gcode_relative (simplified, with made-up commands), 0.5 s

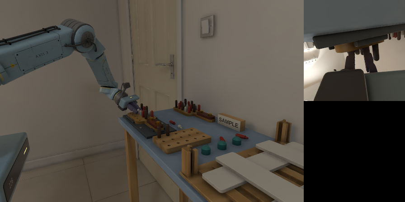R 604 251 36, 45 -74 -50, 86 52 0, 18. Base. Camera 341 -554 278, 38 90 -23, 92 -40 -4

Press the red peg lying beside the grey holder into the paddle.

G91 G1 X0.4 Y-2.1 Z23.9 A0.0 B0.3 C-0.2 S17.9
